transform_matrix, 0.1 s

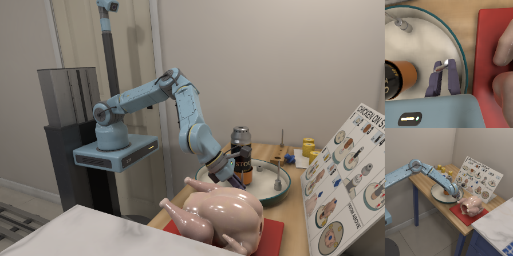R 753 -235 51, 63 13 -76, 20 -98 0, 13. Base. Camera 899 -835 401, -42 87 -26, 91 42 -5
matrix: 0.748 0.197 0.634 0.753 0.151 -0.980 0.127 -0.235 0.646 0.001 -0.763 0.051; gripper: 0.013
base: 0.000 0.000 0.000

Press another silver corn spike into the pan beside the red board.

matrix: 0.753 0.201 0.626 0.753 0.155 -0.980 0.128 -0.234 0.639 0.001 -0.769 0.053; gripper: 0.020
